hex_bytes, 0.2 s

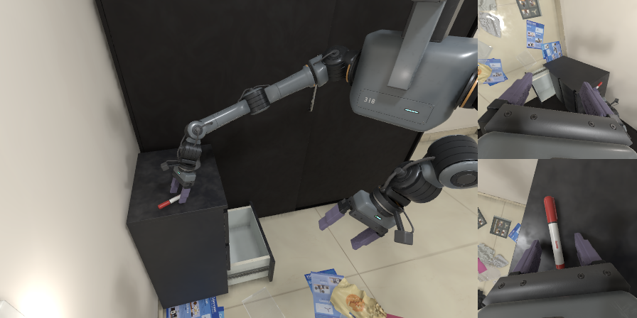R -257 713 724, -33 91 -26, -64 -1 77, 66. L 253 506 377, -50 86 4, -84 -50 18, 94. Base. Camera 733, 0 59 81, 100 0 0

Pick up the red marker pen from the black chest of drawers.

7F47FF8237FA8077FC4C4800800800800800800000800800800
